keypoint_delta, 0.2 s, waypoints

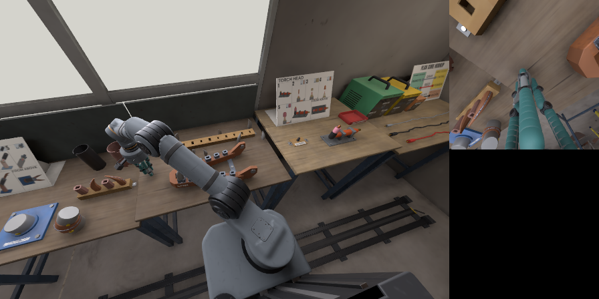R -408 692 433, -1 100 -1, 97 1 23, 25. Base. Camera 728, 0 76 65, 100 0 0

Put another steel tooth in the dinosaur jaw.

R500478500523500505477500495 B500500500
